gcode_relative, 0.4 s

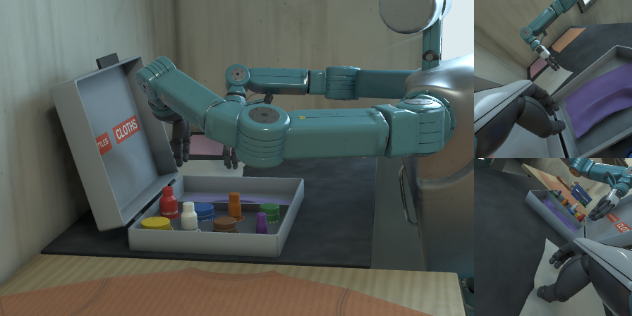R 665 -85 32, 0 -1 -100, -18 98 -1, 51, tips 15 14 125, 21 80 126, 4 80 126. L 644 244 123, 0 0 -100, -31 95 0, 22, tips 15 -28 124, 21 -65 125, 4 -66 125. Base. Camera -146 1637 540, 41 -88 -25, -91 -42 -3

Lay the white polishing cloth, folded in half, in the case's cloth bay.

T1 G91 G1 X2.3 Y-3.9 Z-0.2 A0.5 B0.0 C0.0 S51.6
T2 G91 G1 X0.0 Y0.0 Z0.0 A0.0 B0.0 C0.0 S22.8
